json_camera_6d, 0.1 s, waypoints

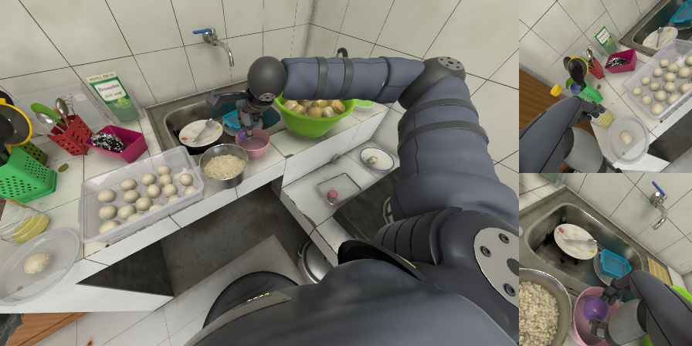R -36 -128 533, 2 60 80, -38 -73 56, 29, tips 21 26 125, 21 67 126, 4 73 125, -10 37 59, -21 38 54. L -431 109 187, 0 62 79, 41 72 -56, 96, tips 15 12 123, 21 -106 124, 4 -106 125, -13 -107 122, -28 -104 102. Head -24 52. Camera 637, 0 -62 -79
{"right": {"position": [-0.036, -0.128, 0.533], "rotation": [-0.925, 0.314, -0.215, -0.380, -0.733, 0.565], "gripper": 0.029, "thumb": [0.021, 0.026, 0.125], "index": [0.021, 0.067, 0.126], "middle": [0.004, 0.073, 0.125], "ring": [-0.010, 0.037, 0.059], "little": [-0.021, 0.038, 0.054]}, "left": {"position": [-0.431, 0.109, 0.187], "rotation": [0.913, -0.321, 0.251, 0.408, 0.719, -0.563], "gripper": 0.096, "thumb": [0.015, 0.012, 0.123], "index": [0.021, -0.106, 0.124], "middle": [0.004, -0.106, 0.125], "ring": [-0.013, -0.107, 0.122], "little": [-0.028, -0.104, 0.102]}, "head": [-0.420, 0.907]}

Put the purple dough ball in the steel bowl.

{"right": {"position": [-0.071, -0.100, 0.496], "rotation": [-0.909, 0.409, -0.083, -0.380, -0.729, 0.569], "gripper": 0.028, "thumb": [0.021, 0.027, 0.124], "index": [0.021, 0.066, 0.126], "middle": [0.004, 0.073, 0.125], "ring": [-0.010, 0.037, 0.059], "little": [-0.020, 0.038, 0.054]}, "left": {"position": [-0.433, 0.109, 0.187], "rotation": [0.911, -0.325, 0.254, 0.412, 0.717, -0.562], "gripper": 0.096, "thumb": [0.015, 0.012, 0.123], "index": [0.021, -0.106, 0.124], "middle": [0.004, -0.106, 0.125], "ring": [-0.013, -0.107, 0.122], "little": [-0.028, -0.104, 0.102]}, "head": [-0.418, 0.907]}
